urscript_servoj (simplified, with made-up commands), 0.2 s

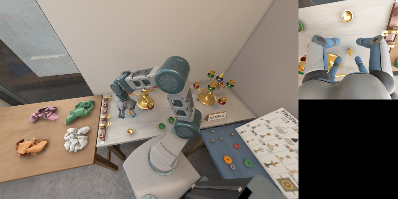R joints 76 -108 19 108 1 53 16, 415 32 926, 1 -1 -100, 96 27 1, 70, tips 0 -45 157, 44 0 157, 0 45 158, -44 0 157. Torso joints 583. Base. Head -33 51. Camera 4 121 1549, 53 -34 -77, -54 -84 0
servoj([1.3250, -1.8887, 0.3250, 1.8914, 0.0208, 0.9214, 0.2784])
rq_move(143)
set_thumb([0.000, -0.045, 0.157])
set_index([0.044, 0.000, 0.157])
set_middle([0.000, 0.045, 0.158])
set_ring([-0.044, 0.000, 0.157])
set_torso([0.583])
set_base([0.000, 0.000, 0.0000])
set_head([-0.5730, 0.8848])

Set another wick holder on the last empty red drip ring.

servoj([1.3320, -2.0376, 0.2807, 2.0226, 0.0067, 0.8394, 0.4580])
rq_move(142)
set_index([0.045, 0.000, 0.157])
set_middle([0.000, 0.046, 0.158])
set_head([-0.5716, 0.8848])
